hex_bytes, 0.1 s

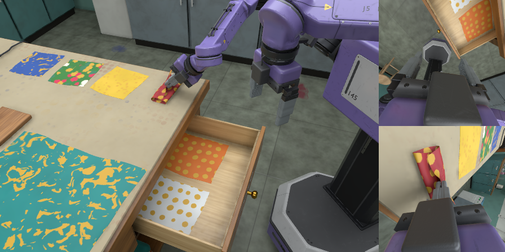R -97 622 839, -65 70 30, -64 -71 29, 2. L 158 438 496, 0 100 0, -39 0 92, 94. Camera 1510, -3 71 71, 100 4 0

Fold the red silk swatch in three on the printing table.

7FB7C47D387780A7E2F52800800800800800800000
